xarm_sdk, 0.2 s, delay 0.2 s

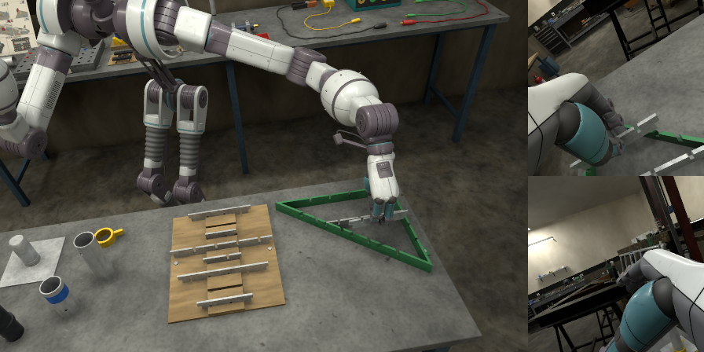R 659 30 488, 39 83 -41, 90 -24 38, 119, tips 21 -14 152, 30 130 154, 6 130 155. L 389 976 78, 4 1 -100, -86 -51 -5, 0, tips 21 -48 153, 33 -68 154, 9 -68 155. Base. Camera 1122 1021 890, -66 -32 -68, -37 92 -8
right.set_servo_cartesian([658.8, 30.4, 487.6, 137.4, -56.2, 112.7])
right.set_gripper_position(850)
right.move_thumb(21.3, -13.6, 151.9)
right.move_index(29.9, 129.6, 153.6)
right.move_middle(5.7, 130.3, 154.5)
left.set_servo_cartesian([389.0, 975.5, 77.9, -177.4, -0.6, -59.4])
left.set_gripper_position(0)
left.move_thumb(21.1, -48.1, 152.9)
left.move_index(33.3, -68.4, 154.4)
left.move_middle(8.9, -68.0, 154.9)
base.move(0.0, 0.0, 0.0)

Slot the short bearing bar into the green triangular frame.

right.set_servo_cartesian([658.9, 30.0, 487.5, 137.4, -56.2, 112.7])
left.set_servo_cartesian([385.4, 989.0, 68.3, -177.2, -0.1, -59.3])
left.move_thumb(22.4, -65.1, 146.9)
left.move_index(32.1, -60.8, 151.7)
left.move_middle(8.1, -58.4, 150.2)
